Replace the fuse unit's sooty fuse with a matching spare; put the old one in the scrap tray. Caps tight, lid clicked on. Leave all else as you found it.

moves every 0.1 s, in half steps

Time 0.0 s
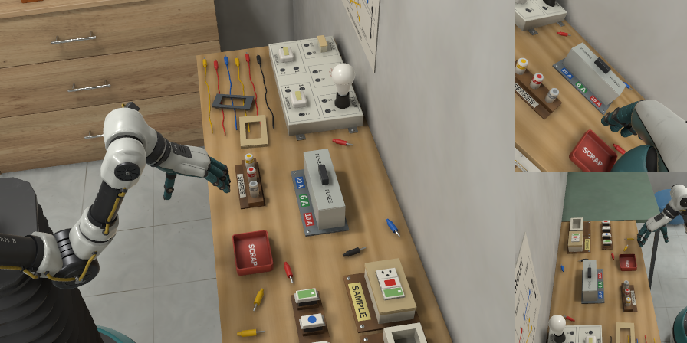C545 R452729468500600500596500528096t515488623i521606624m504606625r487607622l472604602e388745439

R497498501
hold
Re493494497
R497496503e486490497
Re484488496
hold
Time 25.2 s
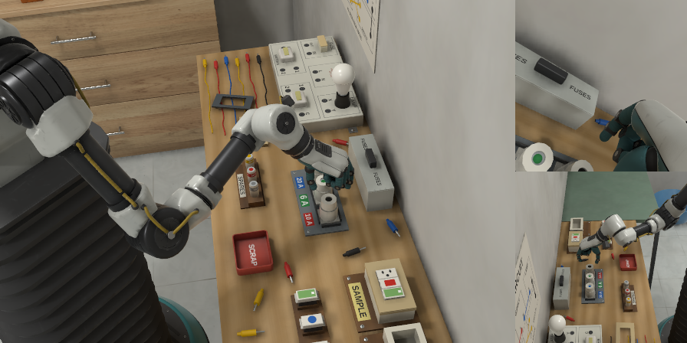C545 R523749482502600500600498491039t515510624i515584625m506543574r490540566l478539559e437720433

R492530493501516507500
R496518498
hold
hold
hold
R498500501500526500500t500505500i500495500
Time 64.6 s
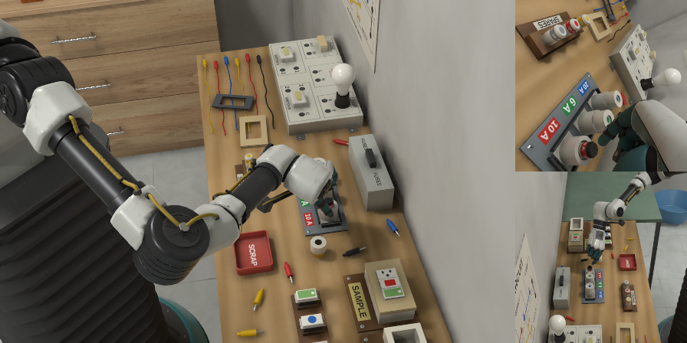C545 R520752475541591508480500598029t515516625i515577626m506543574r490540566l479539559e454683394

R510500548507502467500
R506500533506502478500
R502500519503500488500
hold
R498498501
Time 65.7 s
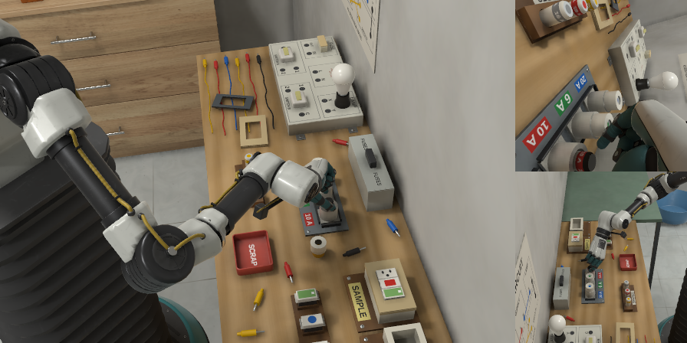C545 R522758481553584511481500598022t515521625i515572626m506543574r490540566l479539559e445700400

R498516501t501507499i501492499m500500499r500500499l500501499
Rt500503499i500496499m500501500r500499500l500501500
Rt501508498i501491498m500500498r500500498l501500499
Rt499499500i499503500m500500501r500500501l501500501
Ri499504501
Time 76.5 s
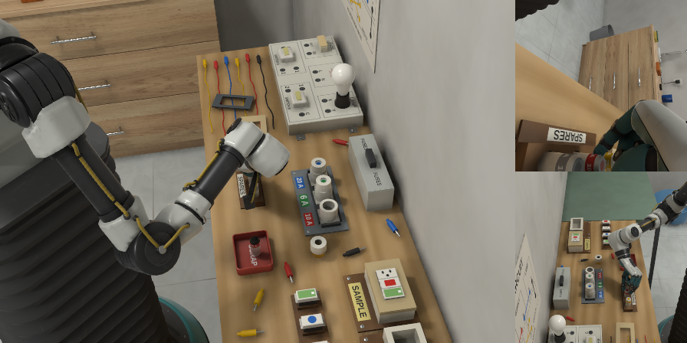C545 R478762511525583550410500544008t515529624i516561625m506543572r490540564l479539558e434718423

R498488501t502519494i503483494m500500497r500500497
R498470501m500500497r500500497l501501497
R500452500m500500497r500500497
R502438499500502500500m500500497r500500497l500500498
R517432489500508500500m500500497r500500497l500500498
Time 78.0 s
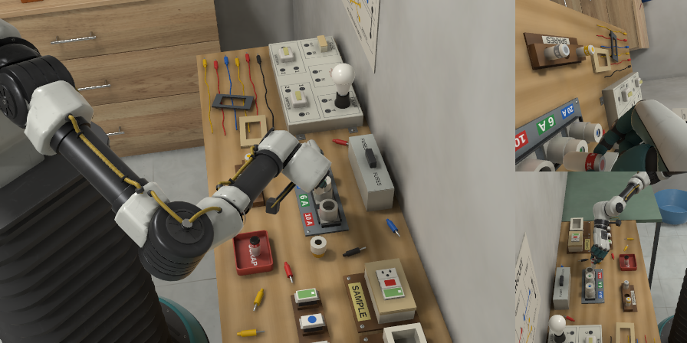C545 R517745484548583529449499586008t516531624i515561625m506545562r490542556l478541551e455682395

R523528484499512498500
R508524497
R498512501500502500500
hold
hold
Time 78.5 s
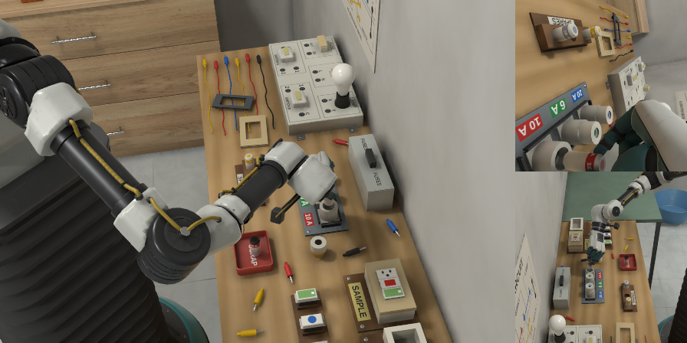C545 R522750481550583525456499590008t516531624i515561625m506545562r490543556l478541551e453687397

R498496501
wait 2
R497506502500500497500
R498518504499500496500
R497524502
R498522504
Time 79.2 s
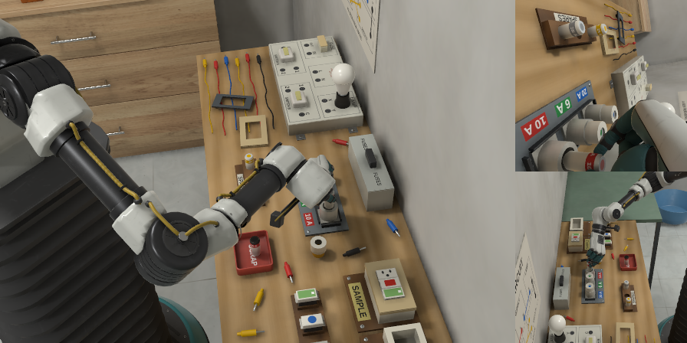C545 R522754481551582524457500590008t516531624i515561625m506545562r490543556l478541551e452691398

R498522501
R498522501
R497520502
R497518502
R497510502
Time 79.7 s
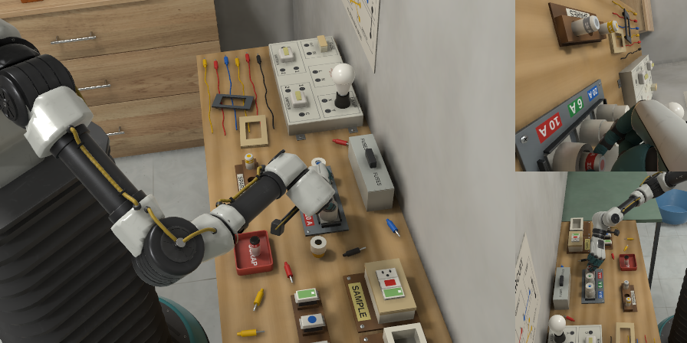C545 R522760481551582524456500590008t516531624i515561625m506545562r490543556l478541551e449697402

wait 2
Rt501513496i502487496
Rt500504499i500496499
Rt500499500i500501500
Rt500497500i500503500
Rt500495500i500505500
R498498501t500491500i500510500m500499505r500498504l500500503
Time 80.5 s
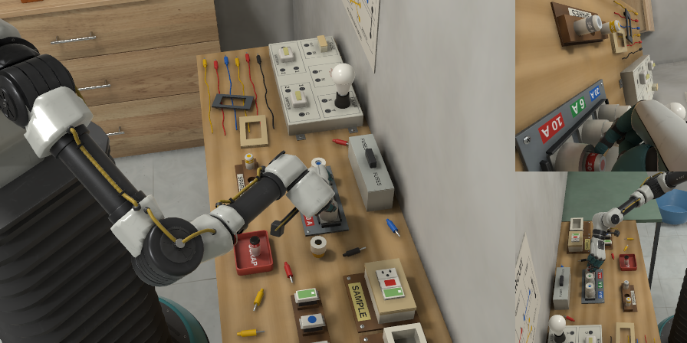C545 R522760481551582524456501590013t516527624i515565626m506545562r490543556l478541551e449697402

R498498501t500494500m500499504l500499503
Ri500504500m500499509r500498507l501498506
Rm500500506r500500504l500499503
Rm500500506r500500504l500500503
R498494501l500500502
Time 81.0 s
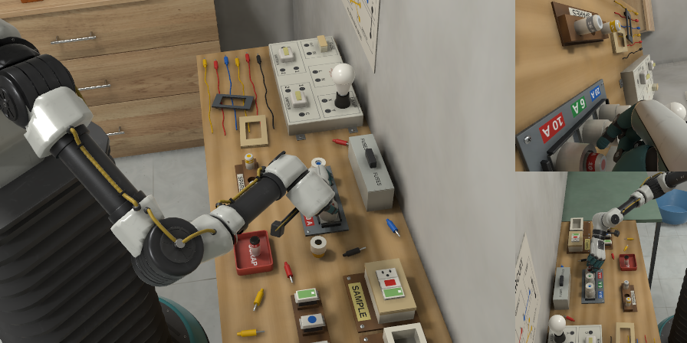C545 R522761481551582524456501590022t515521624i515572626m507543572r490541563l478540557e449697402

R498480501r500500502
R497462500r500500502
R498452494498500504500l501500501
R496452485496500511500r500499501
R490464462487500525500
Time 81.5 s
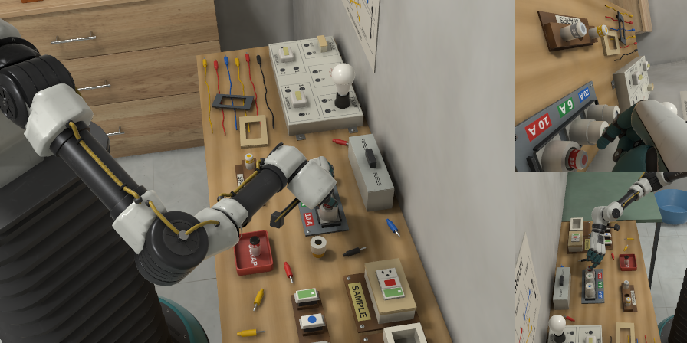C545 R521754480550584524457500590022t515521624i515572626m507543574r490541566l479540559e453688397

R486478440481498540500
R483488427475498550500
R484494424475498553500
R484508434477500548500
R487524447482500539500
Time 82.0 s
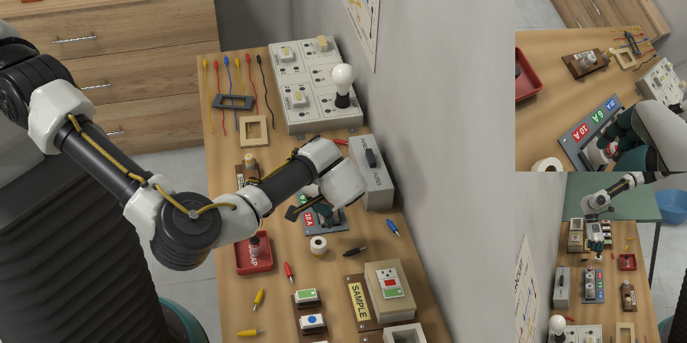C545 R517751461512599505456500590022t516521624i515572626m507543574r490540566l479540559e459681399

R488532469488498524500
R492530486494498512500
R494518499
R496506501498500501500
hold
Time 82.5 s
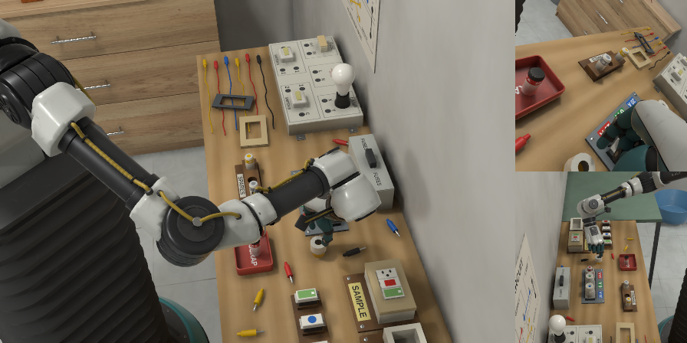C545 R515758457500600500455499589022t516521624i515572626m507543574r490540566l479540559e459689405

hold
hold
hold
R498510501t500495500i500505500
R498522501
R497530502
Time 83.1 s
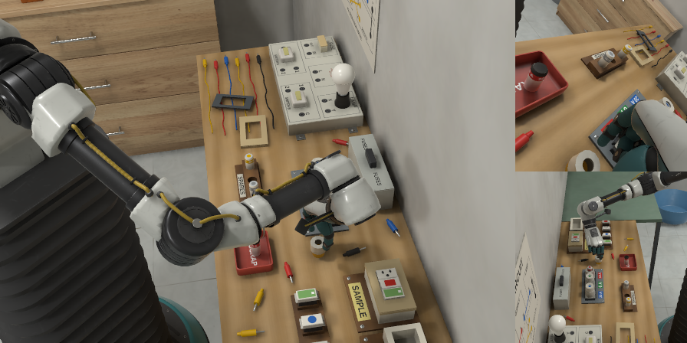C545 R515760457500600500455500589027t515518624i515576626m507543574r490540566l479540559e458691407

R497532502
R497526502
R497518500
R497508500
hold
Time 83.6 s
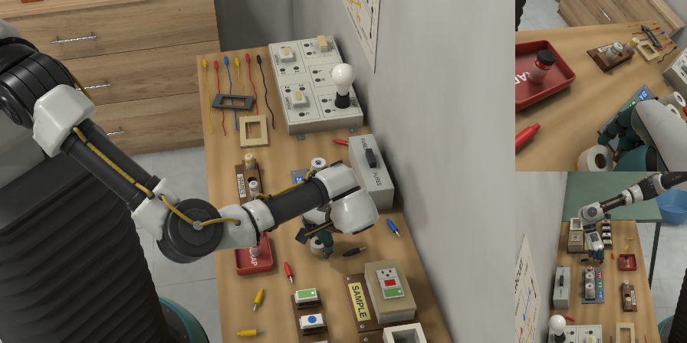C545 R515767457500600500455500589029t515516624i515577626m507543574r490540566l479540559e457695410

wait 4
R497494500
hold
hold
R498496501
hold
Rt500506500i500494500
hold
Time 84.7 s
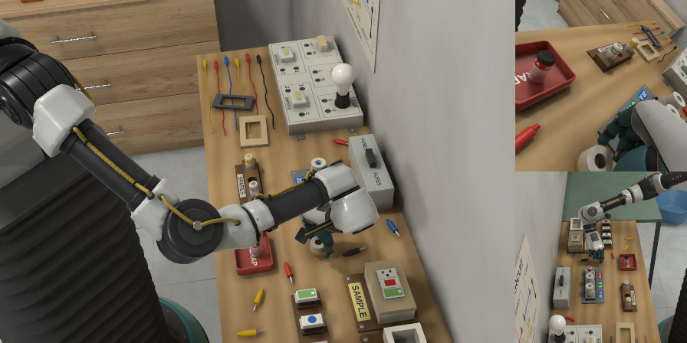C545 R515766457500600500455500589027t515517624i515576626m507543574r490540566l479540559e457695410

Ri500494500
Rt500504500i500494500
Ri500494500
Rt500503500i500498499
Rt500505499i501493498r500500499
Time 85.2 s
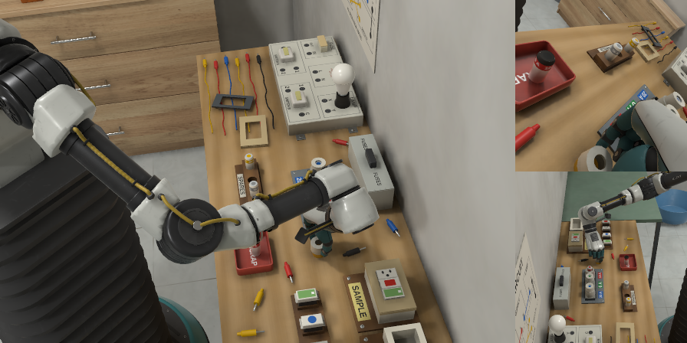C545 R515766457500600500455500589019t515522624i515569626m507543574r490540566l479540559e457695410

Rt500512498i501487497m500500497r500500497l500500498
R498494501t501517496i502482495
R498480501m500500497r500500497l500500497
R498460501t502519495i503483495m500500497r500500497
R499438506499498498500m500500497r500500497l501501498
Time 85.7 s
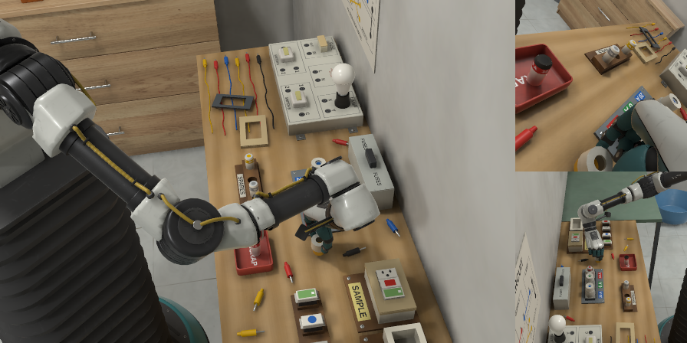C545 R515764457500600500455500589017t515523624i515567625m507543570r490540563l479540556e458693408

R500422513500496500500m500500497r500500497l501501498
R506422531500488500500
R513432549500480500500t502517496m500500497r500501497l500500498
R521458572500472500500
R527482583500468500500m500500497l500500498
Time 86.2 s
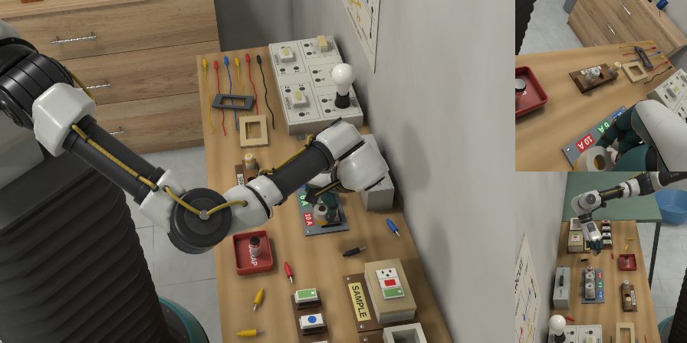C545 R518747466501600500443500582017t515524624i516567625m507543565r491540558l479541553e463691414

R523498581498470501500
R519504569498474501500t502518495m500501498r499501499l500501499
R510510548500480500500
R504514528499488498500
R500508510499494498500m500501500r500501499
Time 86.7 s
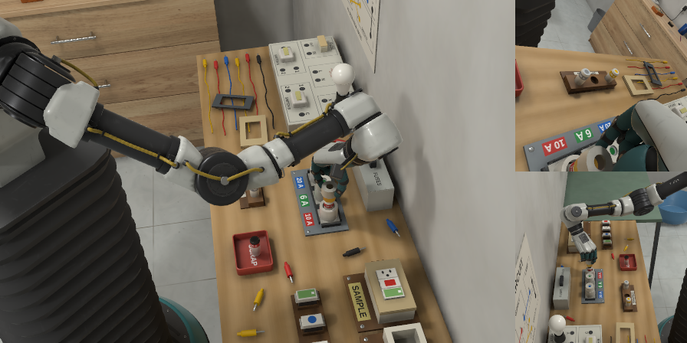C545 R523749481500600500428500569017t515524624i516567625m507544563r490541557l478542551e468695443

R497500502
hold
hold
hold
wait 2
R494496499
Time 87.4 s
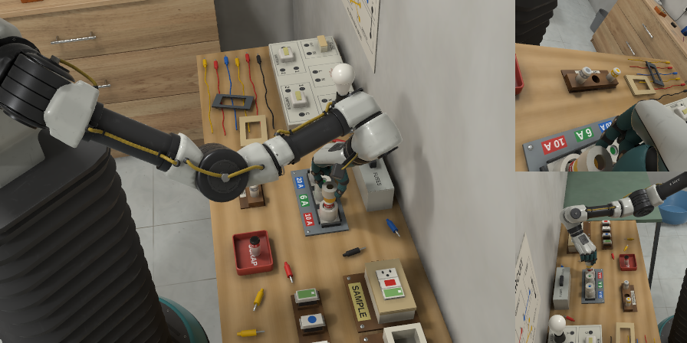C545 R523750482500600500427500569018t515524624i516567625m507545563r490542556l478542551e468695444

hold
hold
hold
R496504501498500497500
R492512503494500492500
R491516505490500490500
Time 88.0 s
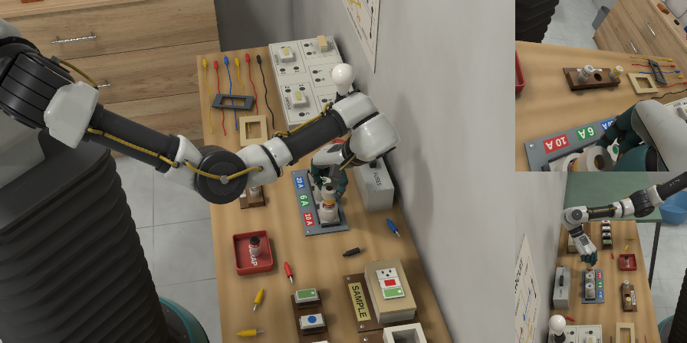C545 R523751481501600499427502569018t515524624i516567625m507545563r490542556l478542551e467697444

R492516503489500489500t503518495i501483495r500501499l500500499
R494512502491500489500
R494510502494500492500
R496506501
R496504501
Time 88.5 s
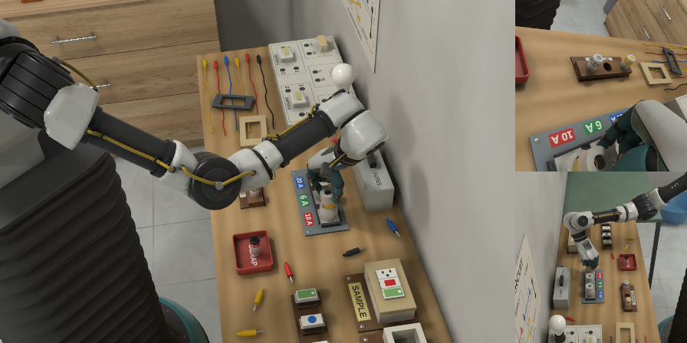C545 R522755482510599491428513568017t517524624i515567625m507545563r490543555l478542550e464700444

R496500501
R494500502
R497498500504500505500
R499498496510500510500
R504498492513500513500t501517496
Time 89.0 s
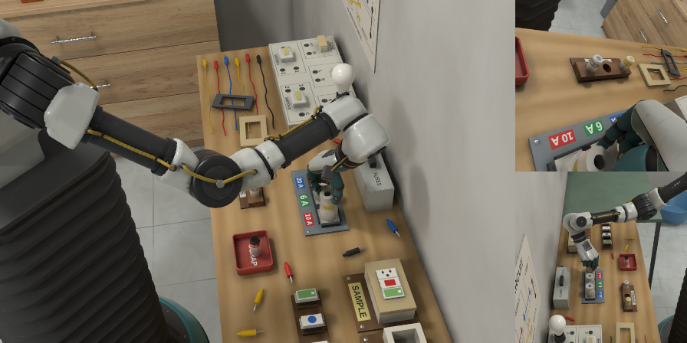C545 R522756482506600494428508568018t517524624i515567625m507545563r490543555l478542550e465699445

R504498492511500511500
R500496497508500507500
hold
R497496500t500518495
hold
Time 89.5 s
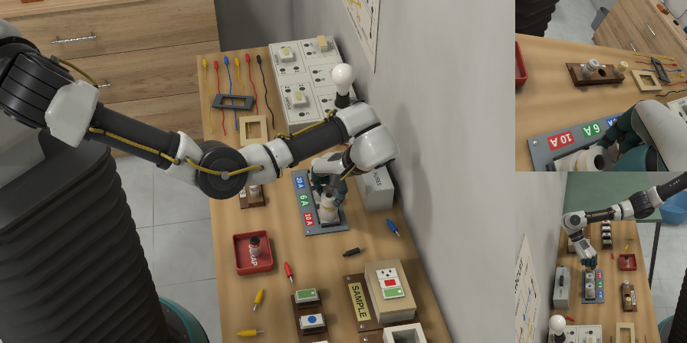C545 R523757482500600500427500569018t516524624i515567625m507545563r490543555l478542550e467696447

hold
R496498498
R498500497500506500500
R498500497500536500500
R500498497499570498500
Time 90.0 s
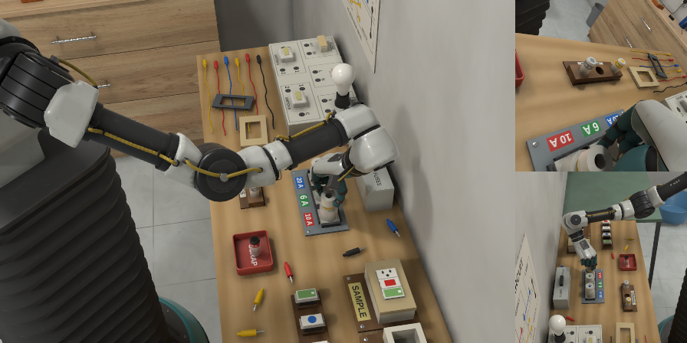C545 R523757481500600500434500575017t516525624i515568625m507545563r490543555l478542550e466697443

R499498496499592498500
R498498497502600499500
R498498497502598499500t500516496i503481495
R497498500502592499500
R497498500502588499500
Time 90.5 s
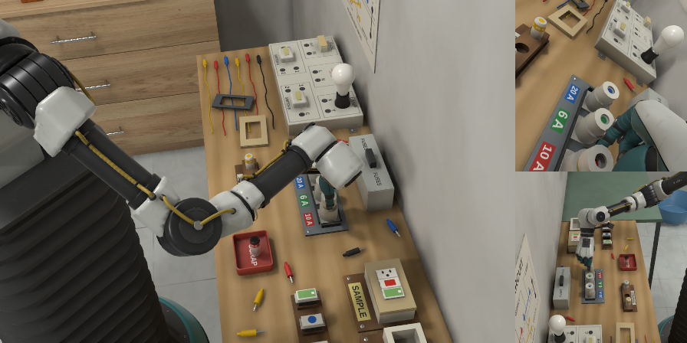C545 R522757481500600499510501599017t515525624i515569626m507545563r490543555l478542550e455701416

R497498500502586499500
R497498500502584499500
R497498500500584500500
R497498500500588500500
R497498500499594498500
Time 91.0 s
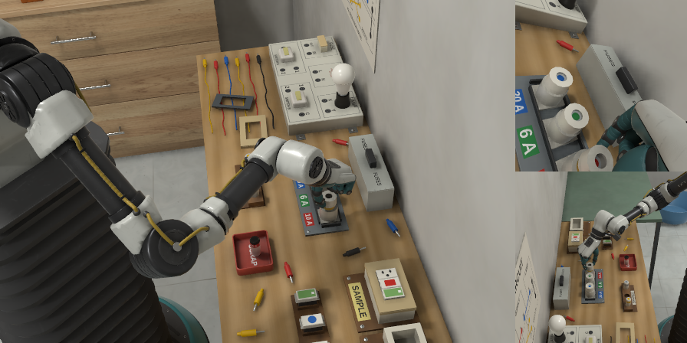C545 R522757481500600500576500566017t514525624i515569626m507545563r490543555l478542550e443709413

R497498500499600498500
R497498500499604498500
R497498500497608500500
R497498500498608501500
R497498500498608501500
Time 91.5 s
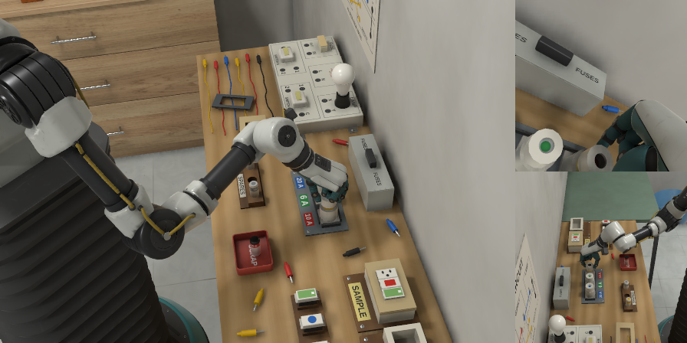C545 R522757481500600501598500480017t515525624i515568626m507545563r490543555l478542550e435721437

R497498500497608500500
R497498500497606500500t502516496
R497498500500606500500
R497498500500608500500
R497498500500604500500
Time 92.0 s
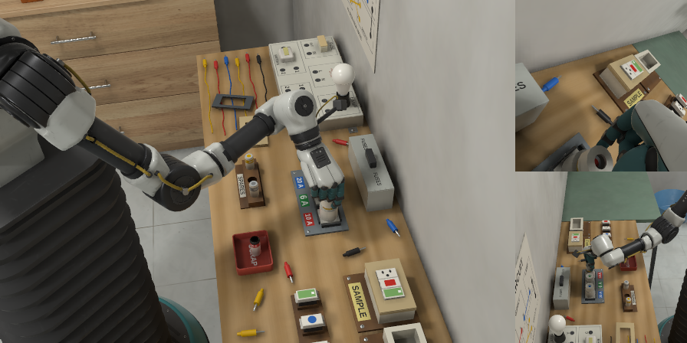C545 R523757481501600500539500408017t515524624i515568625m507545563r490543555l478542550e443716463

R497498500500600500500
R497496500500584500500
R497496500498546501500
R497496500500516500500
hold
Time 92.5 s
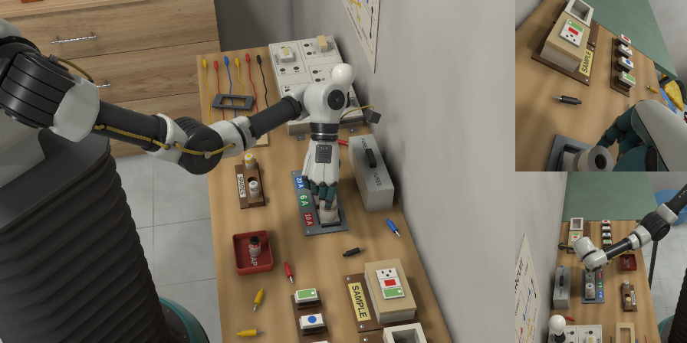C545 R523757481500600499483499401017t515525624i515568626m507545563r490543555l478542550e453705473

hold
R497496500500494500500t502510498i502489498
R497496500500484500500t500502500i500498500
R497498500500456500500t500498500i500502500
R497498500500424500500t499497500i500503500
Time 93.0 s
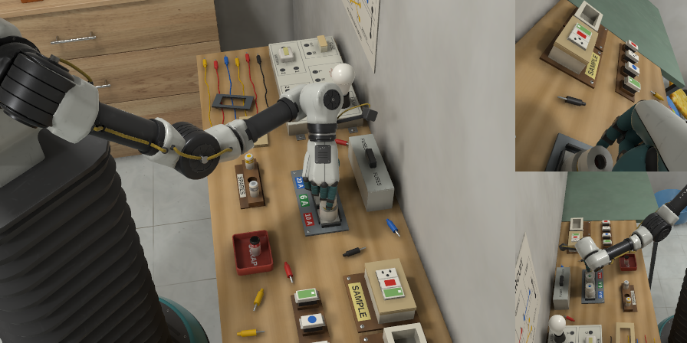C545 R523757481500600500497500400020t515523624i515570626m507545563r490543555l478542550e451708471

R497498500500404500500t499494500i500507500m500499502r500499502l500499501
R497496500500396500500t499494500i500507499m500499505l501497503
R497496500500392500500t500497500i500504499m500498507r500499505l500499504
R497496500500392500500m500499507l500499503
R497496500502392499500i501499500m500500506r500499506l501500506
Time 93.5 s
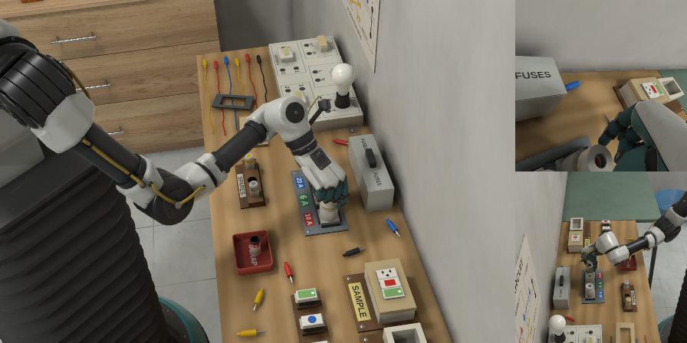C545 R522758481499600500577500436028t514517624i515577625m507543570r490541560l478540554e437721452

R497496500502392499500i500499500r500499505
R497496500502394499500r500499504
R498496501502394499500
R498498501500394500500r500500501
R498498501500392500500
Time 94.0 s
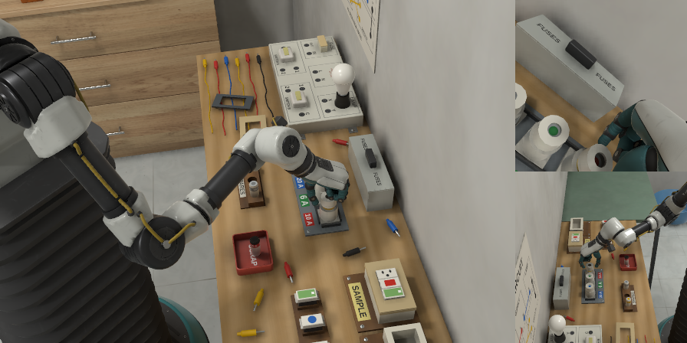C545 R522757481500600499599500517028t515517624i515576625m507544574r490540565l479539559e437717423

R498496501503400500500
R500496500504408502500
R500496500501414502500
R501496502501416502500
R501496502501418502500
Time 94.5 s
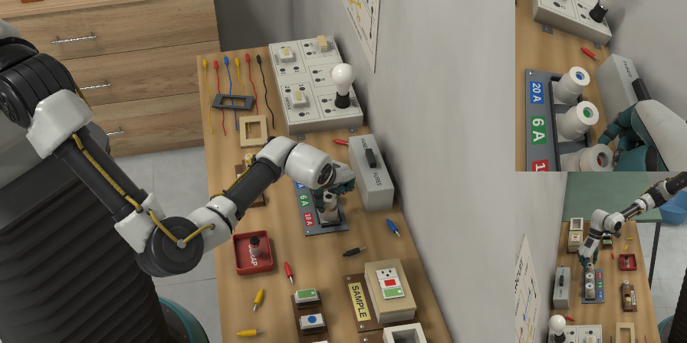C545 R522758481501600499553500585028t515517624i515576625m507544574r490540566l479539559e449704411

R502494499501416502500
R500494500500416503500
R501494502500412503500
R500496503501404502500
R498496501501402502500
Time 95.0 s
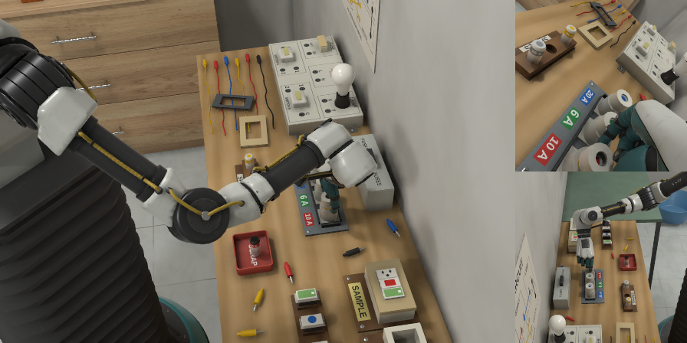C545 R523758481501600500470501595028t515517624i515576625m507544574r490540566l479539559e460701427

R497496502498408501500
R494494502498426501500
R492492503498460501500
hold
hold
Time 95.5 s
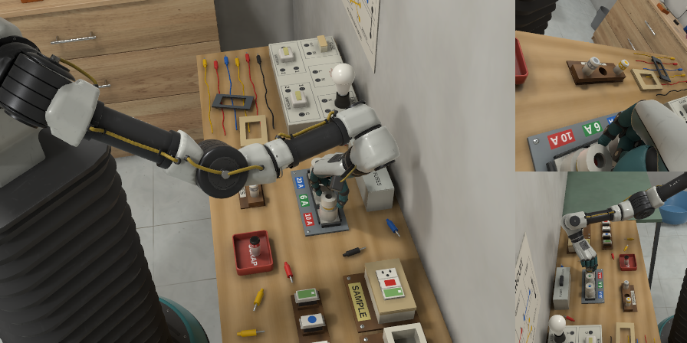C545 R523758482501600500427500569028t515517624i515576625m507544574r490540566l479539559e467696447

hold
R496496498498502501500t500505500i500496500
R496496501500504500500
R496496501500506500500t500505500i500496500
R496496498500506500500t500504500i500496500
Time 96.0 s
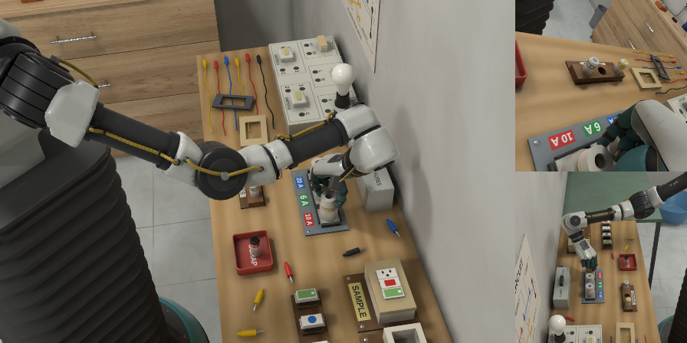C545 R522758481500600500429500570021t515522624i515572625m507544574r490540566l479539559e467696446

R496496498500506500500t500504500i500496500
R497496500500506500500t500504500i500496500
R497496500500514500500t501503500i501497500
R497496500500528500500t501509498i501491498m500500498r500500498l500500499
R498498497500558497500t502515496i502485496m500500497r500500497l500500497
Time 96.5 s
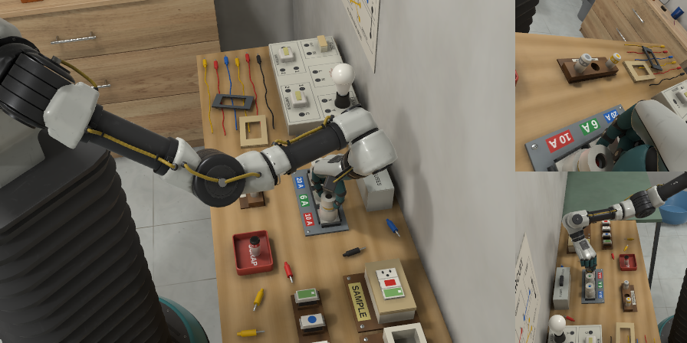C545 R523758481500600500438500579018t514524625i515570625m507544573r490540565l479539559e466698442

R498498497500584497500t502516496i502484496m500500497
R496496498502594499500t501517496i502483496m500500497r500500497l501500497
R496496498501596502500i502482495m500500497r500500497
R497496500500590500500t502516496m500500497l501501498
R497496500502586499500m500500497r500500497l500500498
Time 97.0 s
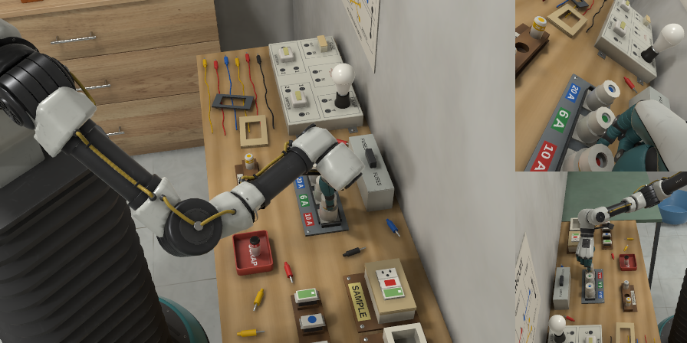C545 R522758481499600499511501599016t514526624i515570625m507544568r490540561l479540555e455701416

R498496501500584497500
R498496501500584497500m500500497r500501497l500500498
R498496501500586497500
R498496501500588497500
R498496501499596498500m500501498r499501499l500501499
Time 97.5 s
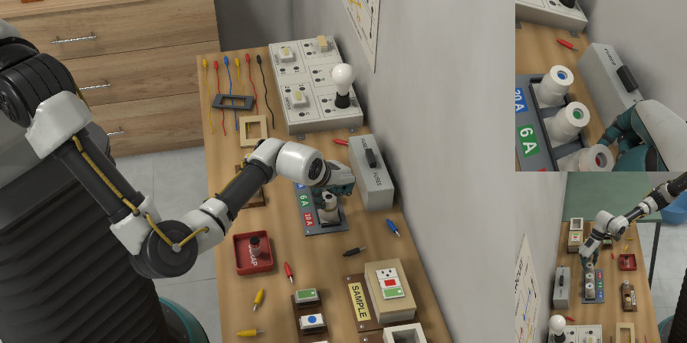C545 R522758481500600500570500571016t514526624i515570625m507544564r491541557l479540552e443709413

R498496501499604498500
R498496501499610498500
R500496500499614498500r500501499l500501499
R500496500497616500500
R500496500497618500500
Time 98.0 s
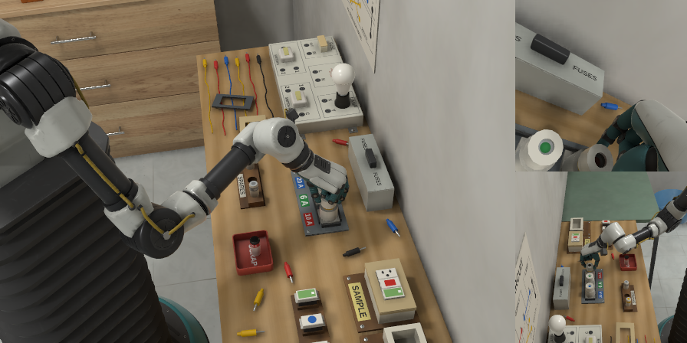C545 R522758481500600501597500475017t515526624i515569625m507545563r490542556l478542551e434722438

R497496500497616500500
R497496500498614501500
R497496500498616501500
R497496500498616501500
R497496500498608501500
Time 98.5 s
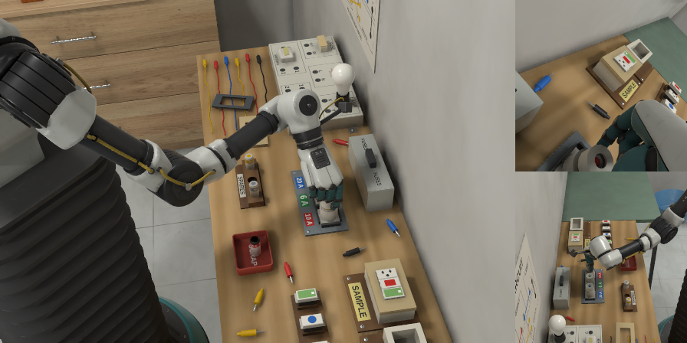C545 R522758481501600501529501404017t515525624i515568625m507545563r490542556l478542551e445714465

R497494500498594501500
R497494500498560501500
R497494500498524501500
hold
hold
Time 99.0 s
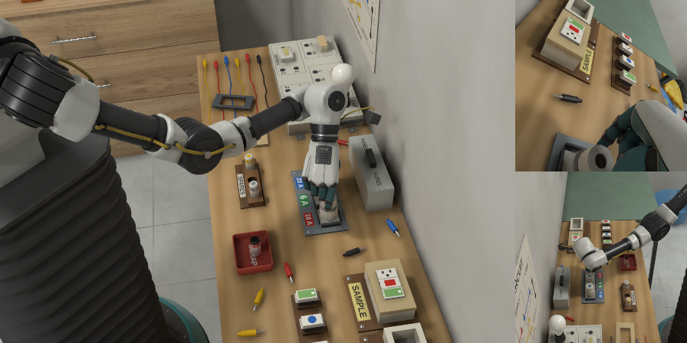C545 R522758481500600500483500401017t515525624i515568625m507545563r490542556l478542551e453704473

R497494500499494498500t502514497i502487497
R497496500499484498500t501505499i501495499
R497496500502456499500t500499500i500501500
R497496500502426499500t499497500i500503500
R496496498500404500500t499495500i500504500
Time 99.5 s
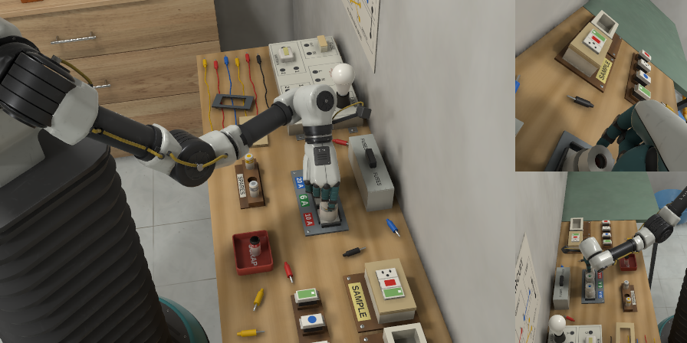C545 R523758481500600500513500401020t515523625i515571625m507545563r490542556l478542551e448711468

R496496498500396500500t499493500i500506500m500499505r500498503l500499501
R497496500500394500500t500495500i500504500m500498507r500498506l501498505
R498498501499394498500t501498500m500498507r500499505l500499504
R497498500499392498500m499500506r500500503l500499503
R497496500500394500500m499501504r500500502l501498503
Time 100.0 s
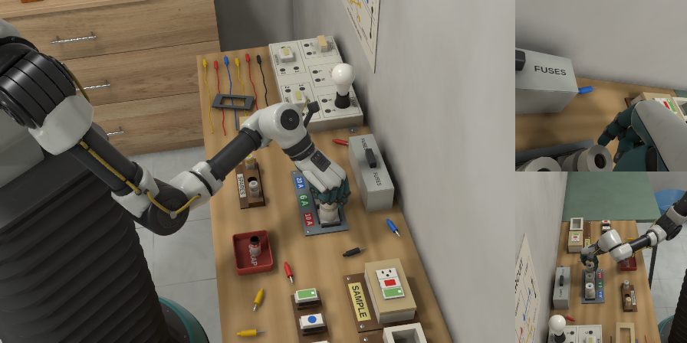C545 R522758481500600499588500452027t515517625i515576625m507543571r490541561l478540555e435722447

R497496500500394500500m500501503r500500502
R498498501502394499500r500500502l501499502
R498498501501392502500m500500501r500500502
R498496501501394502500r500500502l500500501
R498496501501400502500r500500502l500501501
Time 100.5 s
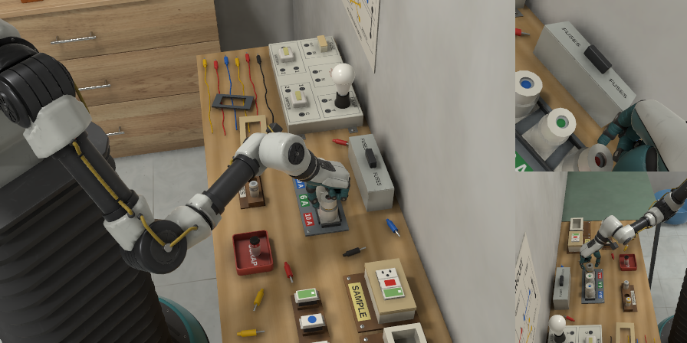C545 R522758481501600499590500544028t515517625i515576625m506543574r490540565l479538558e439715419

R500498500501408502500
R500496500501412502500l500501501
R500496500502416503500
R500496500502418503500
R500496500501418502500
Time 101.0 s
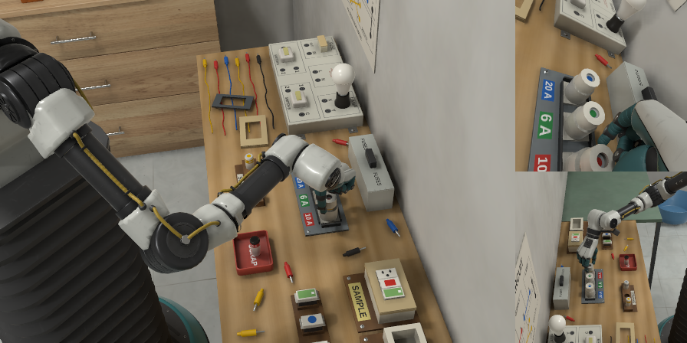C545 R522758481501600499533501594028t515517625i515576625m506543574r490540566l479539559e451703412

R501494502501414502500
R501494502501410502500
R500496503500404503500
R498496501498402501500
R497496502500408503500
